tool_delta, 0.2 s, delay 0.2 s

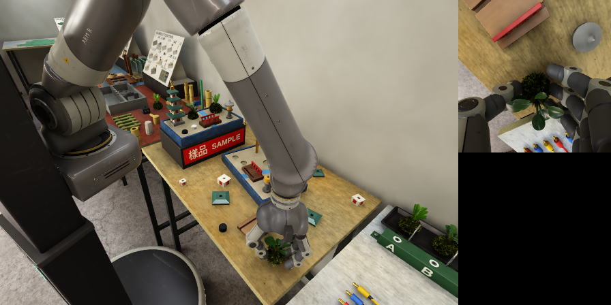R 119 539 345, 0 100 -5, 100 0 3, 37, tips 0 -30 175, 30 25 178, 0 30 179, -30 27 178. Base. Camera 581, 0 56 83, 100 0 0

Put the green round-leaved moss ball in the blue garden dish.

R570494440499500480486t500503499i500500500m500495499r500500500 B500500500
